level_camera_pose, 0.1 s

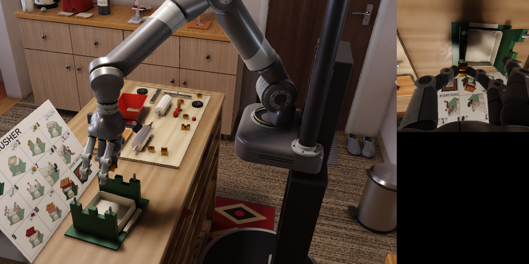R -239 722 960, -3 100 -6, -32 -7 -95, 13, tips 0 -20 175, 30 95 176, 0 17 177, -30 94 176. Base. Camera 877, 2 53 85, 100 -4 0
R440680490497600494468493405013t500500500i500500500m500500500r500500500 B500500500

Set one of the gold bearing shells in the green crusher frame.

R440685490498600495468494405000t500520491m500471486
